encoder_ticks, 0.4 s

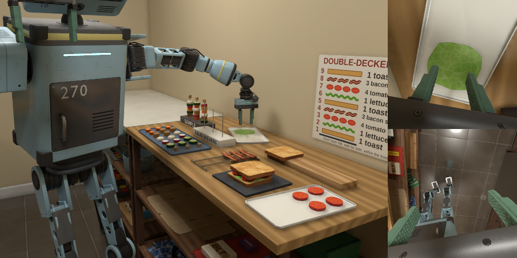R joints -11 141 48 102 -41 92 -135, 359 -240 467, 0 0 -100, 0 -100 0, 110. L joints 107 98 -122 58 103 -67 -80, 196 801 58, 2 1 -100, -63 -78 -2, 46. Torso joints 509. Base. Camera 1132 -589 457, -66 71 -25, 73 68 0
1923,3658,2597,3213,1584,3095,509,110,3268,3159,657,2713,3217,1284,1136,46,509,0,0,2048

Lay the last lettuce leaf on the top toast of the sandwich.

1923,3658,2597,3213,1584,3095,509,110,3251,3123,601,2654,3296,1303,1083,46,509,0,0,2048
